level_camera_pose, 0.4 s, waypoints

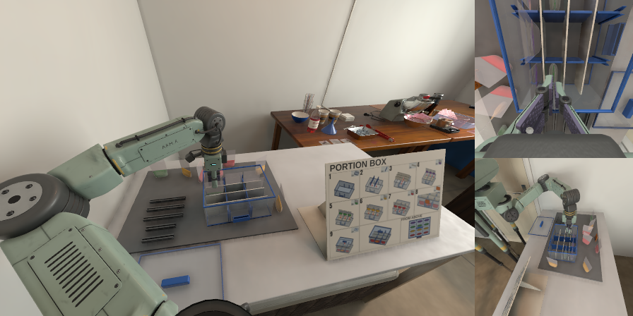R -85 429 419, -3 100 -1, 18 -1 -98, 2. Base. Camera 542, 0 60 80, 100 0 0
R479607355497600499518499402002 B500500500

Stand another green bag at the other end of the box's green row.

R479610355497600499518500402017
